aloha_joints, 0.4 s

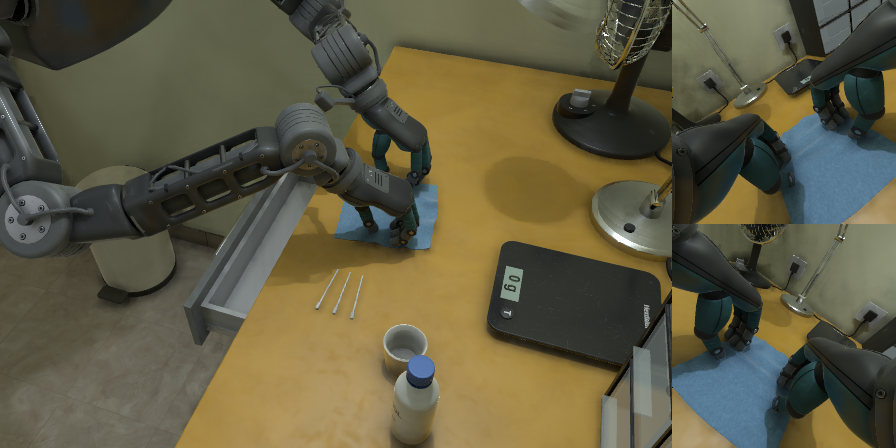R joints 46 27 -44 91 44 -69 19, 626 -86 915, -2 12 -99, 90 42 4, 16, tips 15 31 125, 21 62 125, 4 62 125, -13 63 122. L joints 48 16 -54 95 16 -87 64, 601 18 915, 5 -11 -99, -99 -14 -4, 16, tips 15 -31 125, 21 -63 125, 4 -62 125, -13 -63 121. Torso joints 331. Base. Camera 865 -679 1561, -34 62 -71, 88 48 0
[0.836, 0.281, -0.949, 1.659, 0.282, -1.517, 1.111, 0.17, 0.015, -0.031, 0.125, 0.021, -0.063, 0.125, 0.004, -0.062, 0.125, -0.013, -0.063, 0.121, 0.806, 0.467, -0.774, 1.590, 0.771, -1.204, 0.328, 0.17, 0.015, 0.031, 0.125, 0.021, 0.062, 0.125, 0.004, 0.062, 0.125, -0.013, 0.063, 0.122, 0.331, 0.000, 0.000, 0.000]

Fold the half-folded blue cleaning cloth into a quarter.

[0.831, 0.284, -0.951, 1.661, 0.281, -1.515, 1.112, 0.28, 0.015, -0.025, 0.124, 0.021, -0.068, 0.125, 0.004, -0.069, 0.125, -0.013, -0.068, 0.121, 0.801, 0.467, -0.776, 1.587, 0.768, -1.199, 0.327, 0.28, 0.014, 0.025, 0.124, 0.021, 0.067, 0.125, 0.004, 0.069, 0.125, -0.013, 0.068, 0.122, 0.331, 0.000, 0.000, 0.000]
